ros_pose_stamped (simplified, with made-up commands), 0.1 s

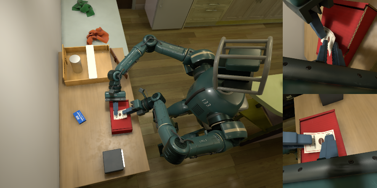R 547 -8 885, 2 77 -63, 100 -2 0, 0. L 492 -1 894, 77 2 -64, -64 -2 -77, 12. Base. Camera 582 374 1817, -18 -46 -87, -98 13 14
right_pose: {position: {x: 0.5471, y: -0.0080, z: 0.8847}, orientation: {x: -0.644, y: -0.634, z: -0.307, w: 0.299}}
right_gripper: {position: 0.0000}
left_pose: {position: {x: 0.4922, y: -0.0007, z: 0.8941}, orientation: {x: -0.650, y: 0.631, z: -0.298, w: 0.302}}
left_gripper: {position: 0.0122}
base: {forward: 0.0000, left: 0.0000, turn_left: 0.000}

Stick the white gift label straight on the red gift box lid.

right_pose: {position: {x: 0.5469, y: -0.0086, z: 0.8798}, orientation: {x: -0.646, y: -0.635, z: -0.302, w: 0.297}}
right_gripper: {position: 0.0001}
left_pose: {position: {x: 0.4922, y: -0.0007, z: 0.8941}, orientation: {x: -0.650, y: 0.631, z: -0.298, w: 0.301}}
